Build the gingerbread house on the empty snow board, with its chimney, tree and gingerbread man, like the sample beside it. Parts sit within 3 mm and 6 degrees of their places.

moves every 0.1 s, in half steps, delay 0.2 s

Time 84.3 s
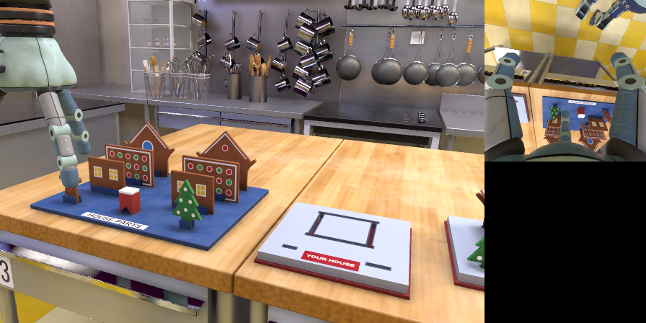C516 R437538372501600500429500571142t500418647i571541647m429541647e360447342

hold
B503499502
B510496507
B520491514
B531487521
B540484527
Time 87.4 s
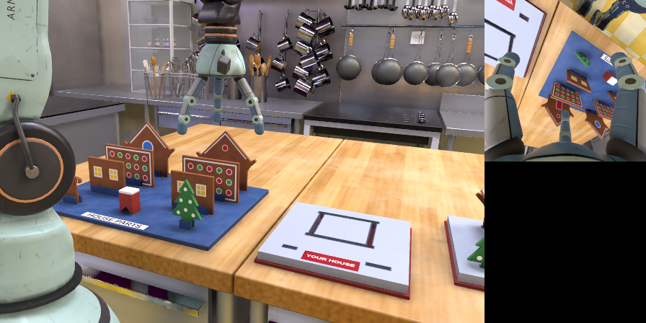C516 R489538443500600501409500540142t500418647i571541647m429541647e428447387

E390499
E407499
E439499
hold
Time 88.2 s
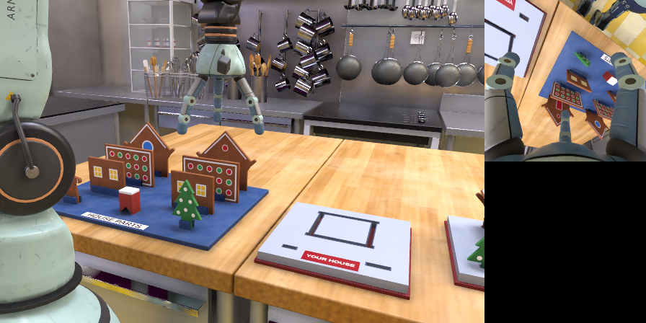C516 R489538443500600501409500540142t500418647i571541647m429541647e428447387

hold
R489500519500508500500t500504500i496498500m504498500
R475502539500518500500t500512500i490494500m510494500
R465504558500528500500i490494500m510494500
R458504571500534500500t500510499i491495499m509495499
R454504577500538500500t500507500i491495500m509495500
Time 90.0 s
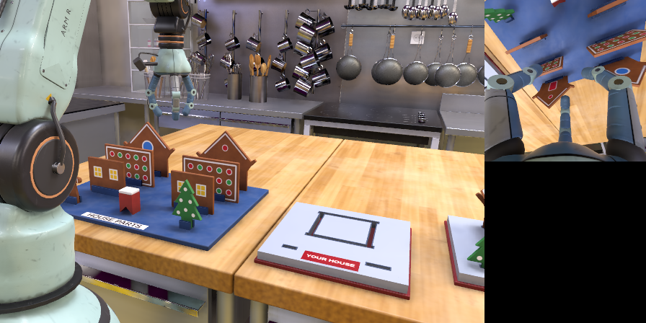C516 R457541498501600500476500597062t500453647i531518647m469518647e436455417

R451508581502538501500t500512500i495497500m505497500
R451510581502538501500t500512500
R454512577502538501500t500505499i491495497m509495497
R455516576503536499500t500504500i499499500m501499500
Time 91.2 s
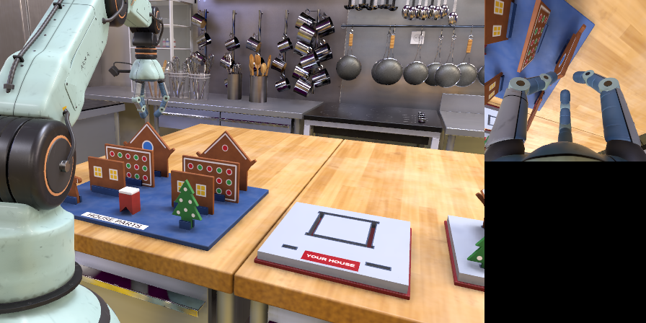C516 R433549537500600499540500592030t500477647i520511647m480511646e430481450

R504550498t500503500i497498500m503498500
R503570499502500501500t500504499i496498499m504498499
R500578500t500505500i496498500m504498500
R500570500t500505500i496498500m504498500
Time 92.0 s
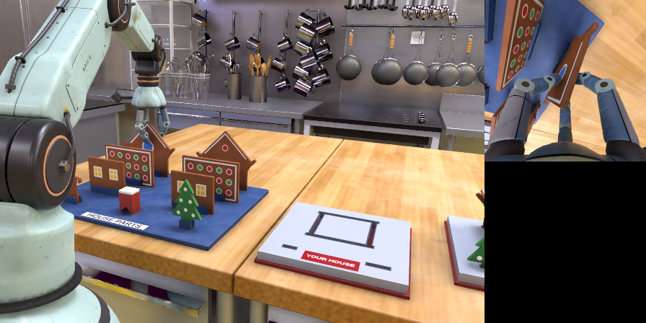C516 R434569536499600501540500592017t500484647i514508646m485509646e431484452

Rt500499500i500499500m504497500
Ri501500500m504497500
Rm505496499
Rm505496499
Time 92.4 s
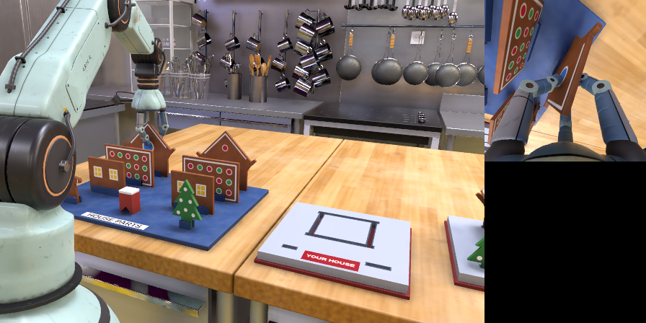C516 R434569536499600501540500592012t500486647i512508647m489507647e431484452

Rm505496499
Rm505496499
Rt500504498i496497498m503497498
R500496500t500508497i492495496m506495495
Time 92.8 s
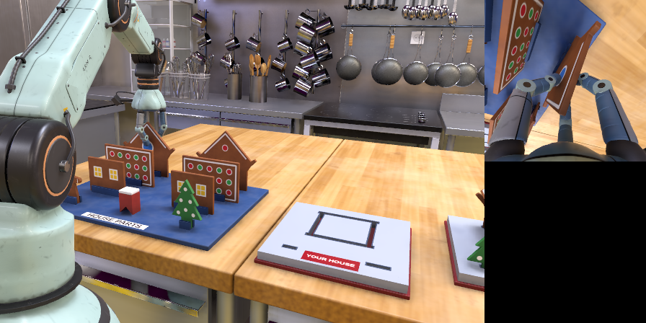C516 R434569536499600501540500592011t500484647i513508647m492505647e431484452

R501474498t500511495i488493494m510493493
R503450492i491495495m510493493
R516434470503500499500
R535430446i495495497m509492494
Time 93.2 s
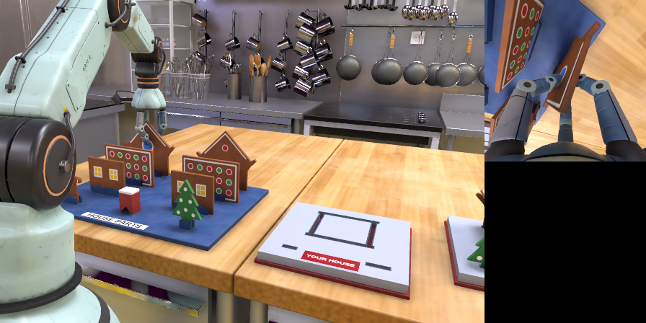C516 R434567536499600501540500592005t500485647i508506645m495505646e431483452

R555432428506500499500m508492494
R565446423506500499500m508491494
R573460426506500499500
R581470429
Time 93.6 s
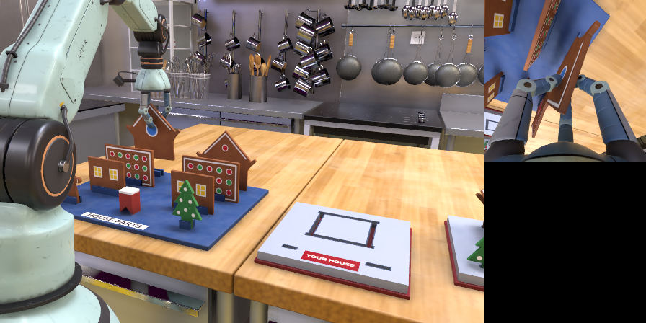C516 R443551524500600505540496592005t500486647i508505645m495505646e434467435

R586480433504500498500
R590486436506500499500
R595494440506500499500
R596500442506500499500
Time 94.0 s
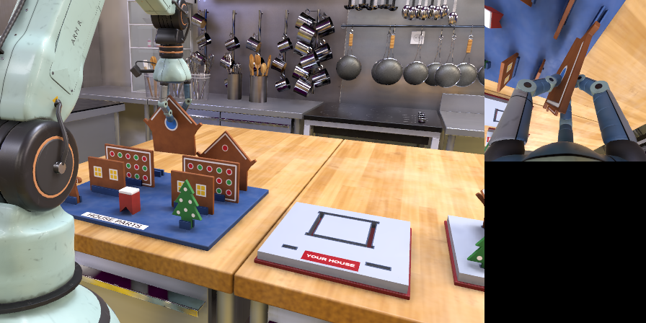C516 R458546511501600508539492592005t500486647i508505645m495505646e438460424

R598504443506500499500m507490494
R595506447507500497500
R599506445505500496500
R599506445504500498500i493495496m509493494
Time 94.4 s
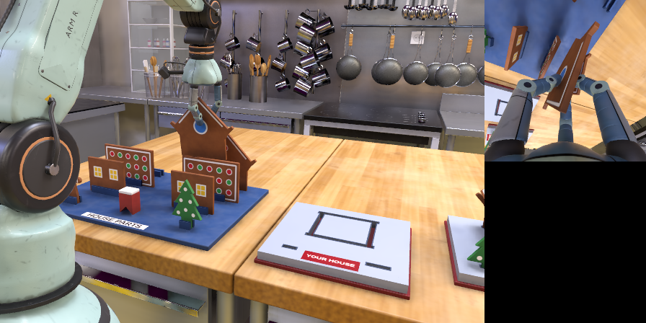C516 R478545498501599513539488591004t500485647i508505645m495505646e442456415

R598506446506500499500
R599506445507500497500
R599506445507500497500
R599506445507500497500
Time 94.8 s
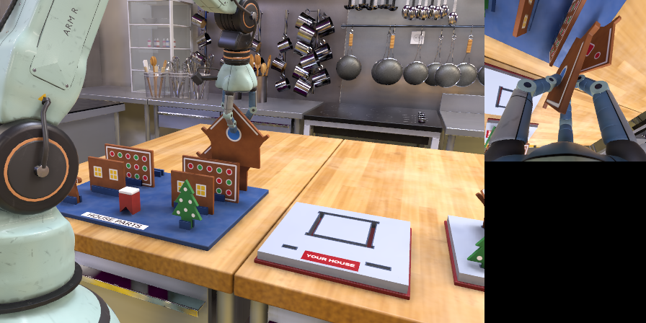C516 R502547484502598518539482590004t500485647i507505645m495505646e449456410

R597506448506500499500
R598508446506500499500
R596510445507500497500
R595512447507500497500
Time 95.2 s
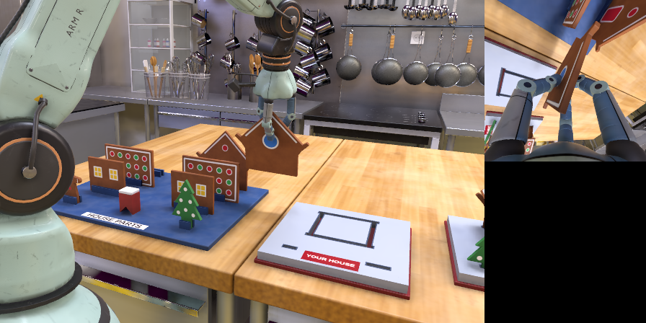C516 R524548472503597523539478589004t500485647i507505645m495505646e458458409

R595516447507500497500
R595524447507500497500
R589534449
R575542455504500498500
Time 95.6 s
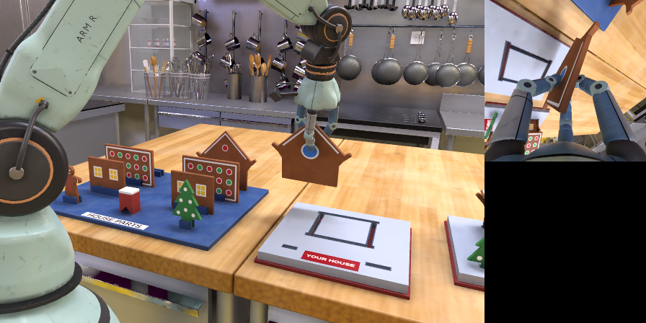C516 R542551462504596528538473588004t500485647i507505645m495505646e467462408

R552540468504500498500
R530532482
R513520492
R504510498
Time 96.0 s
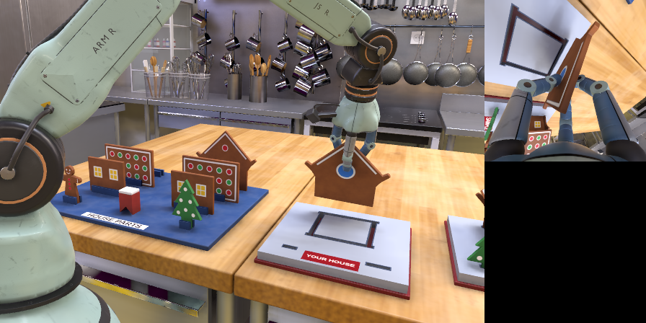C516 R558559452504595531538470588004t500485647i507505645m495505646e479469406

hold
hold
R500498500
hold
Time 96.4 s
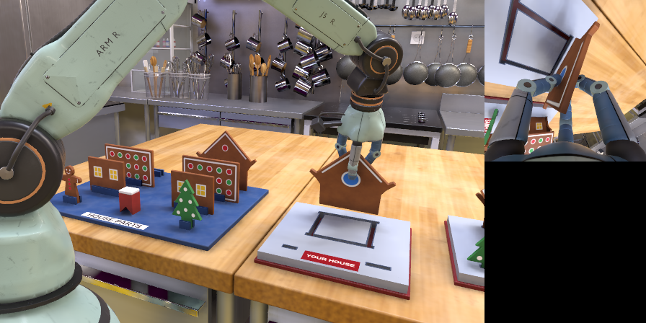C516 R560562451505595531538470587004t500485647i507505645m495505646e481470406

R501500498502500501500
R501510491505500503500
R503520482508500506500
R502520487
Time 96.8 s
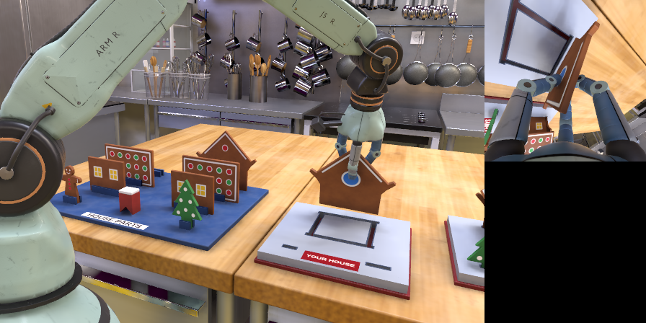C516 R560562451504595532538469587004t500485647i507505645m495505646e481471406

R500514493
R498506499499498502500
R500502500492498504500
R507498515480500508500
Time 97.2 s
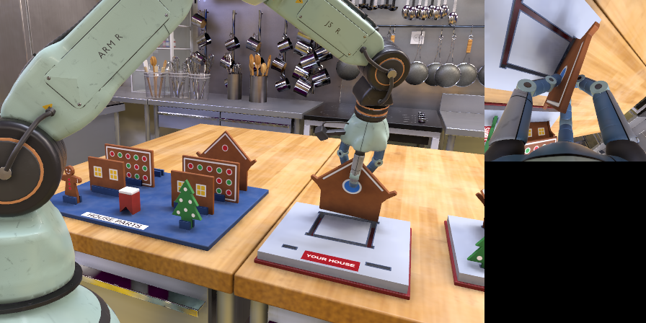C516 R560566449502594535539467586004t500485647i507505645m495505646e483472405

R516496530470500511500
R522498535466500513500
R523502533465502512500
R512506525473502503500
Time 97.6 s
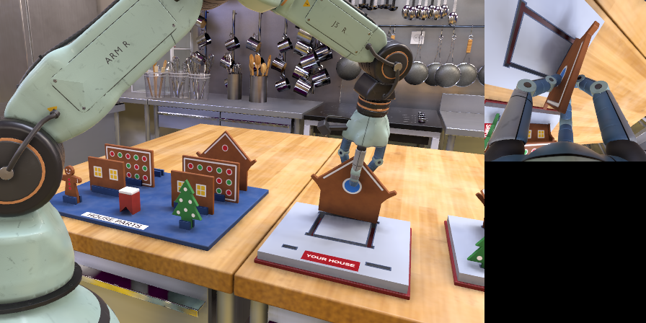C516 R562566451496597522539481590004t500485647i507505645m495505646e487477409

R496510519482500495500
R489512512491500492500
R490516508497500493500m508491494
R495512504
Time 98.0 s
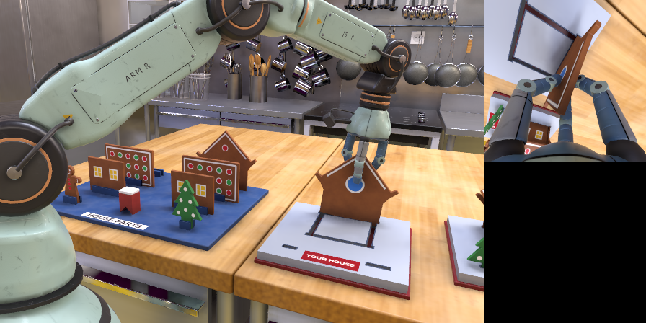C516 R564567457493600502541501591004t500485647i507505645m495505646e492488417

hold
hold
hold
R498502499
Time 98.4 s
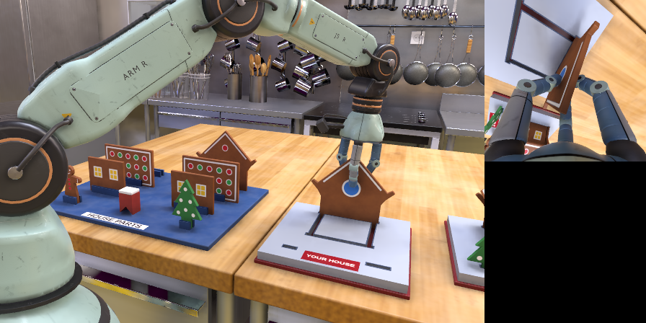C516 R563569458495600501541501591004t500485647i507505645m495505646e490487418

R497504498t500507497i495497497m506494496
Rt500502499i498499499m502498499
Rt500499500i501501500m499501500
Rt500497500i503501500m497501500
Rt500495500i505502500m496502500
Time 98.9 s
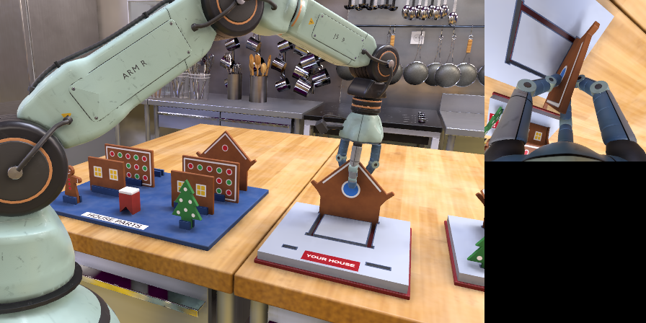C516 R562570457496600501541501591006t500485647i508505645m494505646e490486418

Rt500495500i506503501m489505500
Ri506503501
Rt500501499i504502501m493503500
Rt500502500i503501501
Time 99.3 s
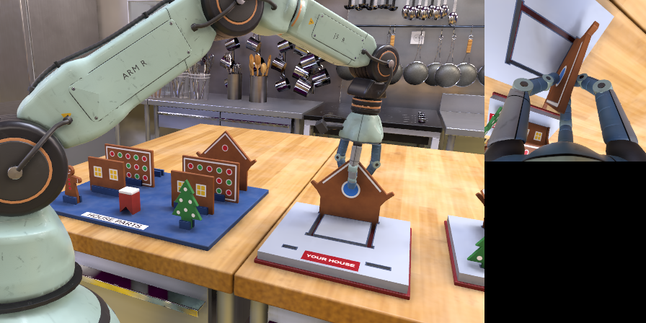C516 R562570457495600501541501591014t500480647i512507645m490507646e490486418

Rt500502500
Rm500499500
hold
hold
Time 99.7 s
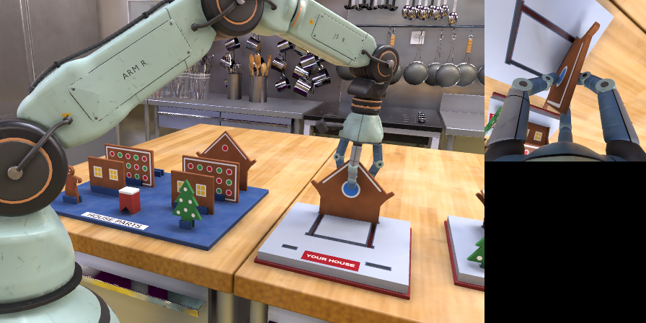C516 R562570457495600501541501591022t500481647i516509646m483510646e490486418

hold
R502476501498500499500t500496500i504502500m497502500
R502446501
R500418500
